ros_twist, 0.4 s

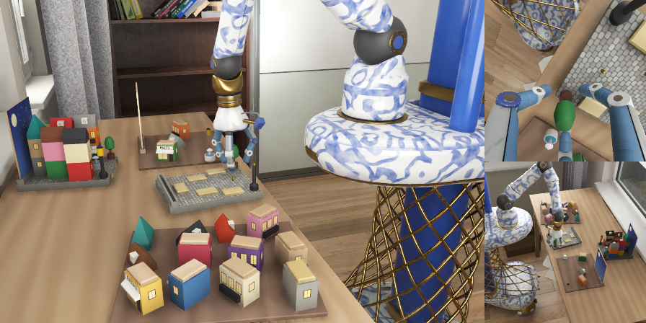R 355 -149 45, -7 -1 -100, 99 10 -7, 49, tips 0 -32 147, 28 16 146, -28 16 147. Base. Camera 617 835 447, -26 -89 -37, -96 28 -1

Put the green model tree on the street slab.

twist: {linear: {x: 0.001, y: -0.001, z: 0.015}, angular: {x: -0.01, y: -0.15, z: 0.00}}
gripper: {position: 0.049}
thumb: {thumb_x: 0.000, thumb_y: 0.000, thumb_z: 0.000}
index: {index_x: 0.000, index_y: 0.000, index_z: 0.000}
middle: {middle_x: 0.000, middle_y: 0.000, middle_z: 0.000}
cmd_vel: {linear: {x: 0.000, y: 0.000}, angular: {z: 0.000}}
